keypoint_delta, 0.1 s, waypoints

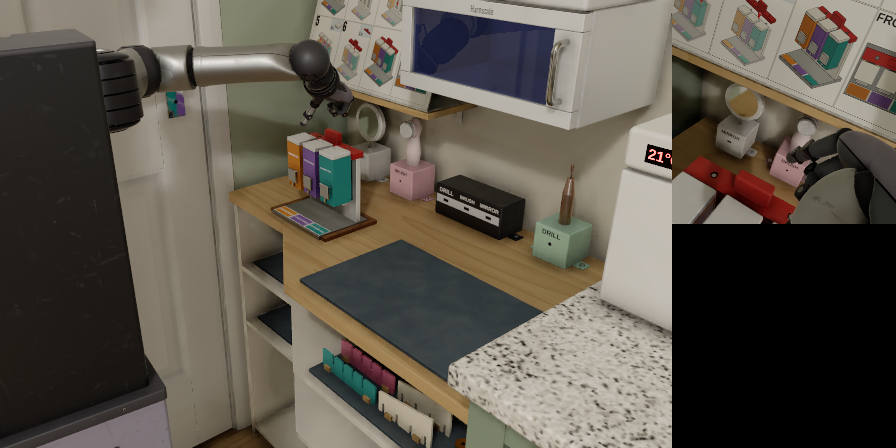R -25 392 1316, -28 85 44, 81 -4 59, 60, tips 13 -10 103, 13 89 104, 5 36 62, -8 34 55. Base. Camera 1365, 0 43 90, 100 1 0

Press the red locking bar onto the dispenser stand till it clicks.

R487486462501499502493501497t500499500i500500500m500500500r500500499 B500500500
